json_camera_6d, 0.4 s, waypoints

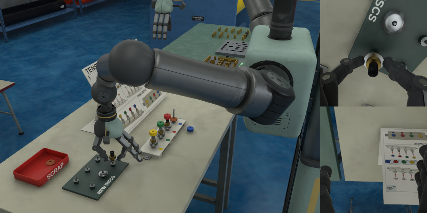R 20 -334 1509, 1 89 46, -30 44 -84, 126, tips 0 -75 145, 23 74 147, 0 74 147, -23 74 147. L -157 164 1112, 4 89 45, -100 3 3, 25, tips 0 22 145, 23 -92 138, 0 -21 147, -23 -87 140. Base. Camera 701, -1 -89 -46
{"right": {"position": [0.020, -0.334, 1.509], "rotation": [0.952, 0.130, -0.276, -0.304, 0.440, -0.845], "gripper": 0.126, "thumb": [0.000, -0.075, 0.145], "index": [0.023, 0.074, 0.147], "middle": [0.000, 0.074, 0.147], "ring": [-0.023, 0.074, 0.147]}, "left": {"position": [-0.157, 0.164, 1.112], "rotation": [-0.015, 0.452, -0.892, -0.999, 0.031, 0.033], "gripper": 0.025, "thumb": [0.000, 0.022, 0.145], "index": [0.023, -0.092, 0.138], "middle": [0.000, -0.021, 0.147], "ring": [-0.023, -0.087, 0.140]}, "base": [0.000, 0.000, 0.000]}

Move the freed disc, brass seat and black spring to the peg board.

{"right": {"position": [0.021, -0.335, 1.508], "rotation": [0.953, 0.131, -0.275, -0.304, 0.440, -0.845], "gripper": 0.126, "thumb": [0.000, -0.075, 0.145], "index": [0.023, 0.074, 0.147], "middle": [0.000, 0.074, 0.147], "ring": [-0.023, 0.074, 0.147]}, "left": {"position": [-0.156, 0.178, 1.119], "rotation": [-0.019, 0.453, -0.891, -0.999, 0.030, 0.037], "gripper": 0.011, "thumb": [0.000, 0.020, 0.145], "index": [0.023, -0.092, 0.137], "middle": [0.000, -0.017, 0.146], "ring": [-0.023, -0.087, 0.140]}, "base": [0.000, 0.000, 0.000]}
